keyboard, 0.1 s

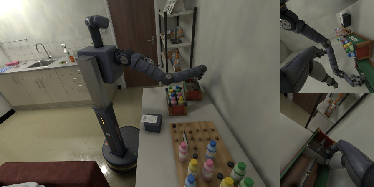R 432 663 1098, 2 100 4, 16 -4 99, 0, tips 15 40 124, 25 53 125, 6 53 125, -10 43 56, -22 42 51. L 96 498 1219, 85 28 -44, 41 18 90, 96, tips 15 12 123, 21 -106 124, 4 -106 125, -13 -107 122, -28 -104 102. Base. Camera 1572, -7 54 84, 99 13 0

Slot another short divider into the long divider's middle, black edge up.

R> f4
